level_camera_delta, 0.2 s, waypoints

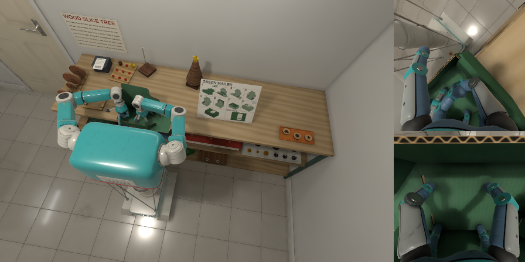R -327 1362 772, 0 100 0, -53 0 85, 110, tips 0 -62 123, 61 0 123, 0 62 123, -62 0 123. L -460 1325 750, 5 95 -30, -97 12 22, 0, tips 0 -11 108, 73 0 123, 0 4 91, -65 0 127. Base. Camera 2176, 4 90 44, 100 -5 0

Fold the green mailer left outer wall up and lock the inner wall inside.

R500516500500500500499t500500500i502500501m500500500r501500501 L495506491496499521500t500486478i500500500m500505502r499500500
